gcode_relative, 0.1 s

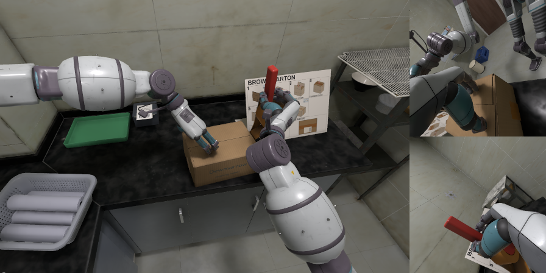R 756 23 323, 82 57 -7, 58 -82 4, 16, tips 23 41 153, 31 76 154, 5 79 154. L 617 221 155, 28 -15 -95, 40 92 -3, 78, tips 18 -11 154, 28 -108 155, 6 -111 154. Base. Head 20 46. Camera 156 27 701, 65 24 -72, 35 -94 0

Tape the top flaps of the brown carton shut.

T1 G91 G1 X-6.4 Y8.6 Z0.8 A-2.7 B-2.1 C-0.1 S1.1
T2 G91 G1 X0.0 Y0.0 Z0.0 A0.0 B0.0 C0.0 S84.8
